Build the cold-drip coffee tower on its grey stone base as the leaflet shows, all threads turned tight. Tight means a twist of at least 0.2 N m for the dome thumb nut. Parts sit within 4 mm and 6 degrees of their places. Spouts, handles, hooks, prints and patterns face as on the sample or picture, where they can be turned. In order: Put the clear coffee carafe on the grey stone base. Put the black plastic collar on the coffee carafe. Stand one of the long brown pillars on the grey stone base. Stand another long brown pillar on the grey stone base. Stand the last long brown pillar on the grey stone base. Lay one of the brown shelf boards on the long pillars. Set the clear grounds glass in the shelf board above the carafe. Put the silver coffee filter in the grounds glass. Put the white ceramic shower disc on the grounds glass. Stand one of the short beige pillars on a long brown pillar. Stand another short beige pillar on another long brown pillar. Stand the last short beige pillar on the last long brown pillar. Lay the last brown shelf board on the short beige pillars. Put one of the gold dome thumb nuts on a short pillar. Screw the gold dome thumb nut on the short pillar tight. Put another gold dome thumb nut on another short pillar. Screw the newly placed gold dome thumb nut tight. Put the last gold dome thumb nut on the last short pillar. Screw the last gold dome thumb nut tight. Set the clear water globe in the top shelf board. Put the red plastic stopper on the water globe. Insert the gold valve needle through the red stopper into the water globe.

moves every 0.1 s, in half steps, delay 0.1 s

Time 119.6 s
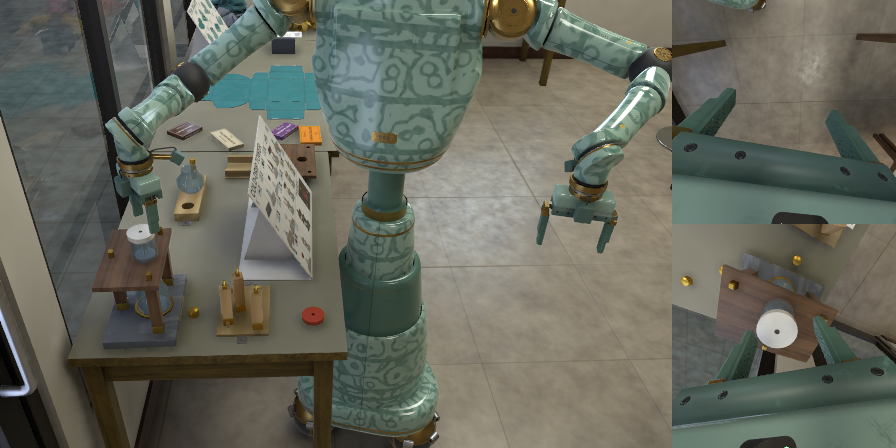C535 R408695525499600500566501425069e421645596 L627692506500600499598500479110e670618561

R586500483500464500500
R584510484500464500500e525524484
R583518485502464499500
R578526485501464497500
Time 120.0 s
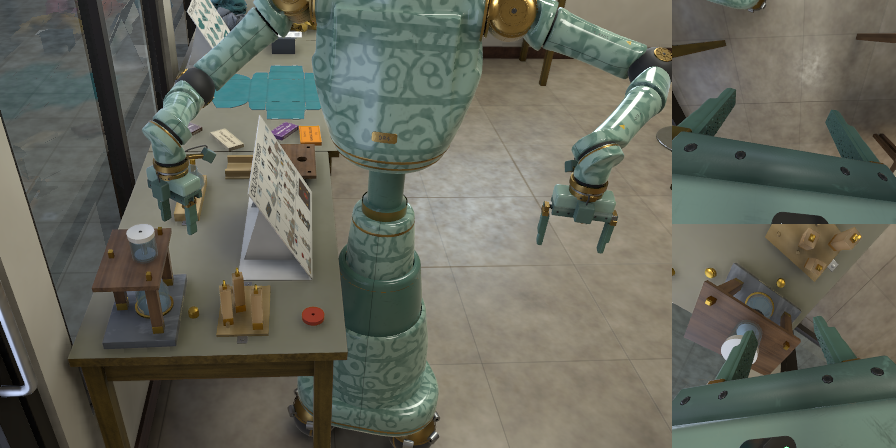C535 R425695522499600500582501443069e424648593 L627692506500600499598500479110e670618561

R575530487499464498500
R573536488500466500500
R570540487500466500500
R572546486499464498500
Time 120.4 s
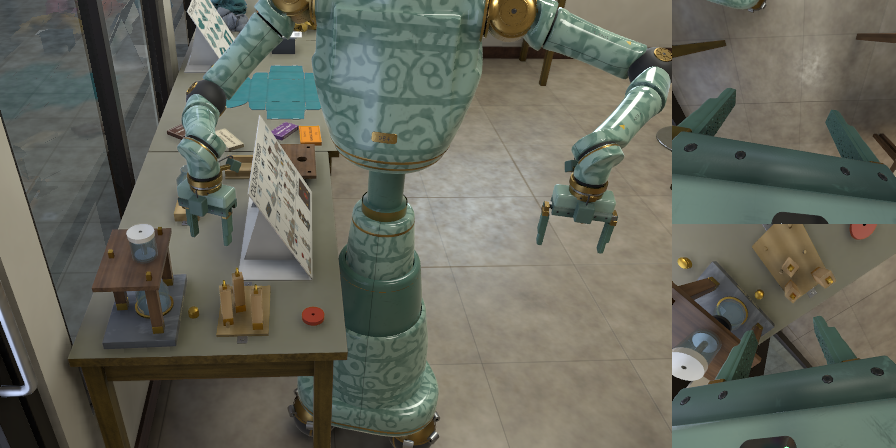C535 R443703518499600500595501470069e433655588 L627692506500600499598500479110e670618561

R572552486499464498500
R566558487500466500500
R556562490500470500500
R537554493498478501500
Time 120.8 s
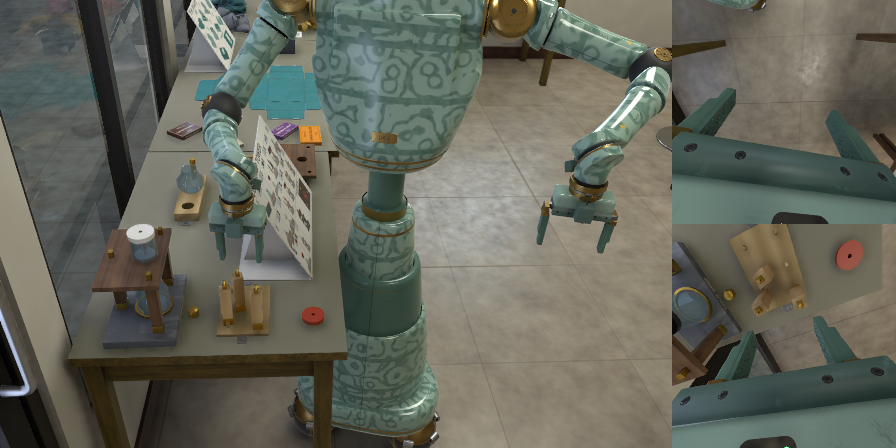C535 R458715515500600501600500496069e443660585 L627692506500600499598500479110e670618561

R517542498497486499500
R505524502
hold
R498500501500500500500
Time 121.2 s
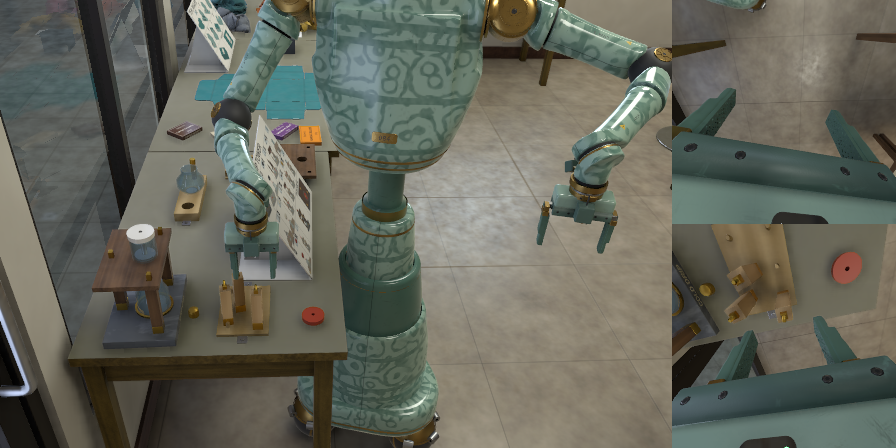C535 R462723514500600500600500505069e445661585 L627692506500600499598500479110e670618561

hold
R500500500500500500468
R500518500
R499542503
R499558503
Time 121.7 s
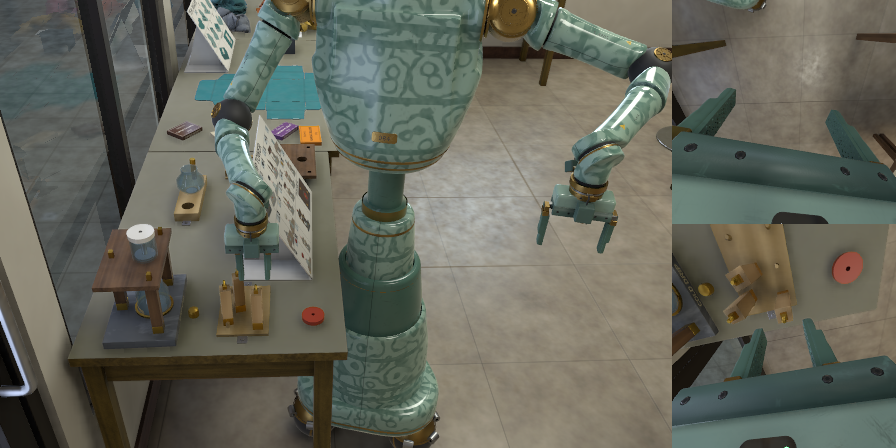C535 R462725514500600500600500505037e446662584 L627692506500600499598500479110e670618561

R500564500
R502556499
R500542500
R501522502
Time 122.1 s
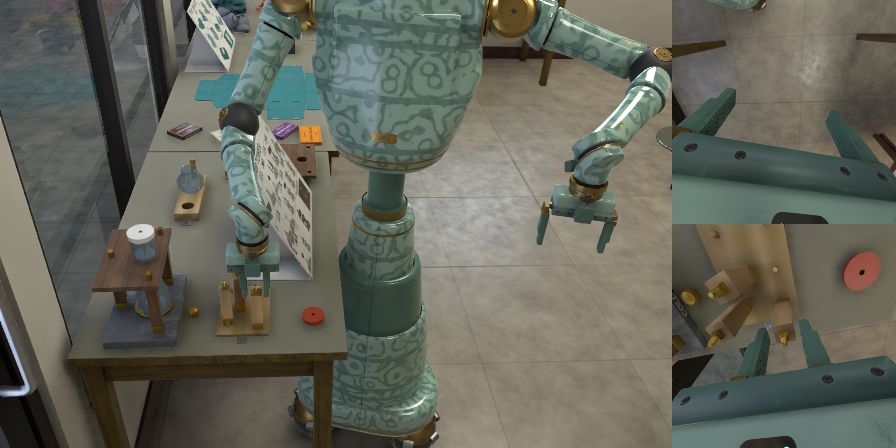C535 R462739514500600500600500505037e451663583 L627692506500600499598500479110e670618561

hold
hold
hold
R500500500500500500463
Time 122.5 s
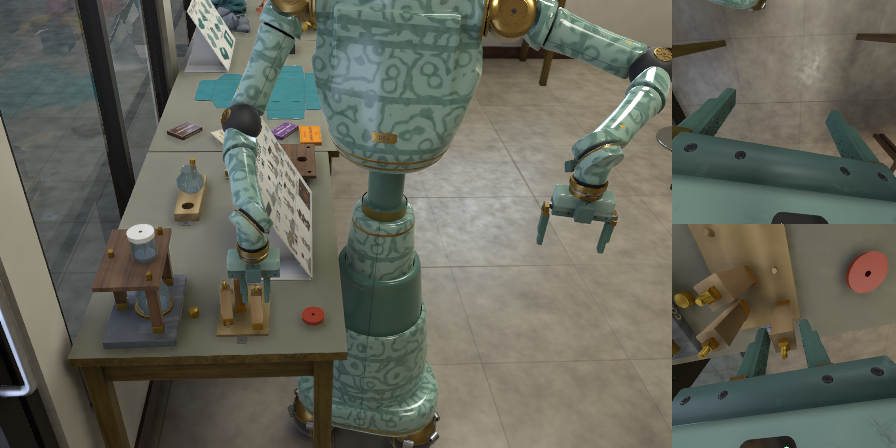C535 R462741515500600500600500505037e451664583 L627692506500600499598500479110e670618561

hold
hold
R500498500
hold
R500488500
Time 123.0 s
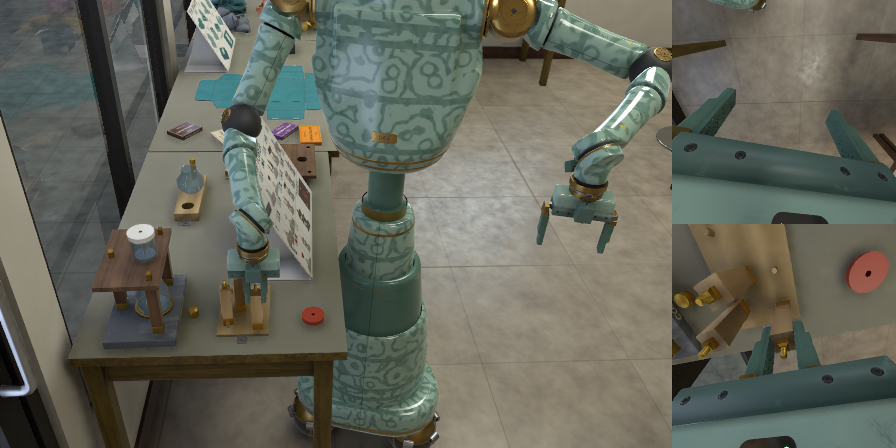C535 R462741515500600500600500505023e451664583 L627692506500600499598500479110e670618561

R500474500
R497454499
R492438498
R484422491
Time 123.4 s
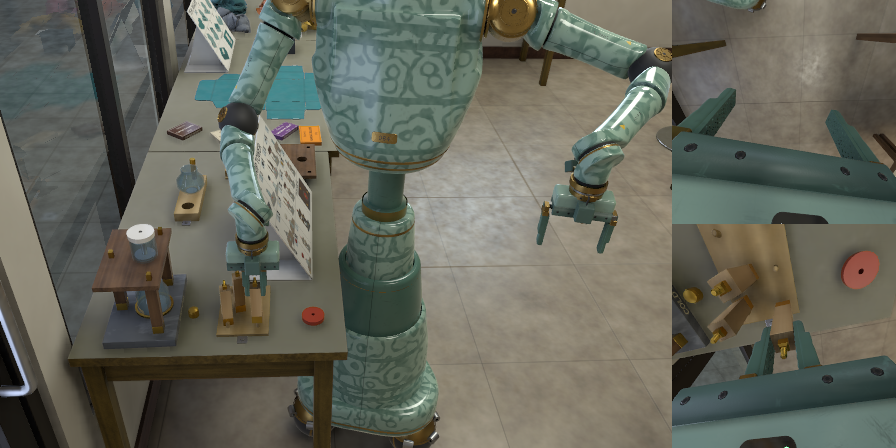C535 R461733514500600500600500505023e449663584 L627692506500600499598500479110e670618561

R471408484
R463402477
R457406475
R453406473
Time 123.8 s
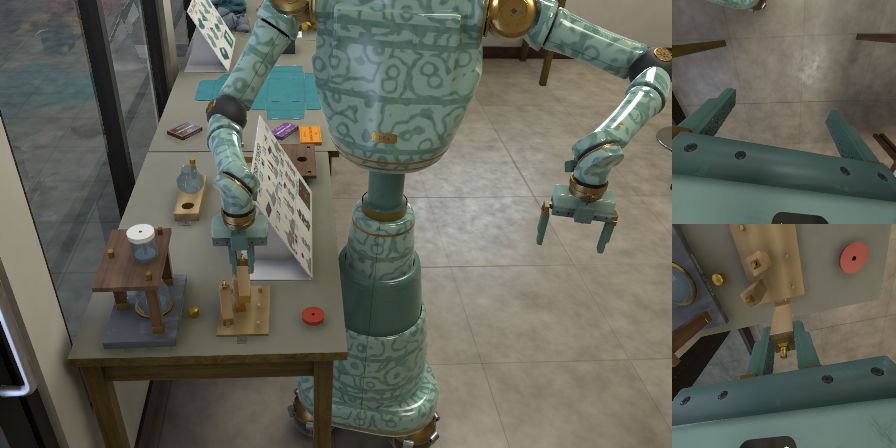C535 R455714511500600500600500505023e443659582 L627692506500600499598500479110e670618561

R452408474
R444412476500498500500
R437418480
R423430485e477462483
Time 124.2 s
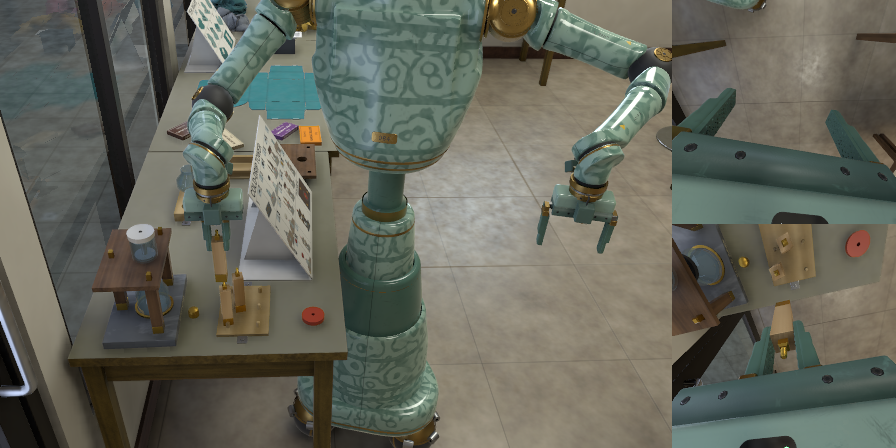C535 R443695505500600500600500506023e436650577 L627692506500600499598500479110e670618561

R413444490
R403462498
R397476503
R395490512
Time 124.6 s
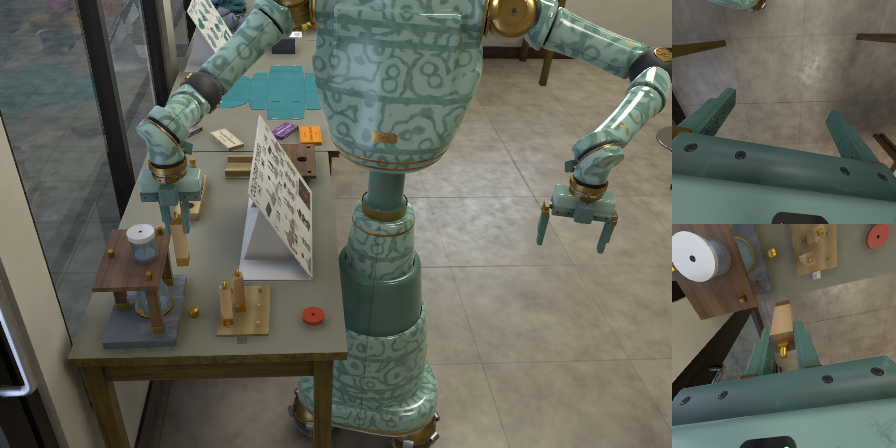C535 R424684503500600500600500506023e431642575 L627692506500600499598500479110e670618561

R396496518
R398498526
R399500537
R407502551
